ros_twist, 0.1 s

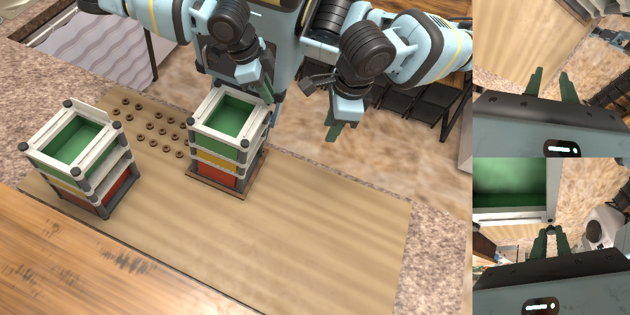R 296 190 269, -14 47 -87, -96 -27 1, 18. L 343 352 287, 0 0 -100, -94 -35 0, 33. Base. Camera 852 343 845, -52 -21 -83, -44 90 5

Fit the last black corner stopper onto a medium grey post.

right_twist: {linear: {x: 0.005, y: -0.008, z: -0.031}, angular: {x: 0.00, y: 0.00, z: 0.00}}
right_gripper: {position: 0.000}
left_twist: {linear: {x: 0.000, y: 0.000, z: 0.000}, angular: {x: 0.00, y: 0.00, z: 0.00}}
left_gripper: {position: 0.033}
cmd_vel: {linear: {x: 0.000, y: 0.000}, angular: {z: 0.00}}
